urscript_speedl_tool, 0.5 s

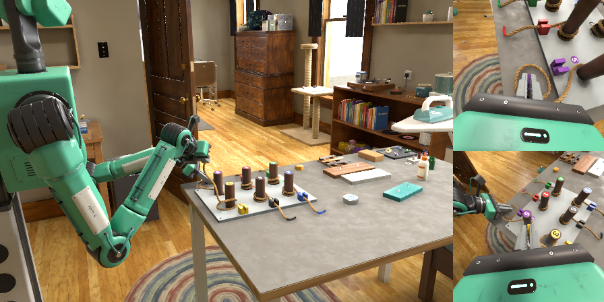R -89 433 1247, 36 62 70, 92 -10 -38, 6. L -92 604 1467, 75 66 2, 3 0 -100, 6. Base. Camera 1420, -1 31 95, 100 3 0

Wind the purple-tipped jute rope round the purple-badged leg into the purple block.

speedl(in_tool([0.045, 0.122, 0.168, -0.08, -0.05, 0.13]), a=5) # right
rq_move(255) # right
speedl(in_tool([0.042, 0.001, -0.036, -0.03, -0.01, 0.02]), a=5) # left
rq_move(255) # left
set_base([0.000, 0.000, 0.000])
